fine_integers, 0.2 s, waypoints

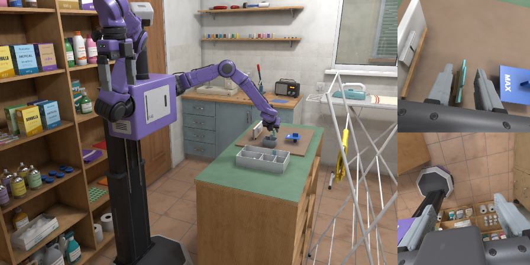R 340 -466 535, 0 0 -100, 0 -100 0, 94. L 527 616 84, -2 74 -67, 100 3 0, 36. Base. Camera 956 -1131 690, -45 83 -33, 88 47 -2
33984,-46649,53452,31406,3,12,9400,52685,61609,8428,-17001,-17503,-7535,3569,0,0,0

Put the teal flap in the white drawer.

33982,-46739,53416,31408,-5,5,9400,52715,61956,8014,-17010,-17502,-7571,3569,3,0,1
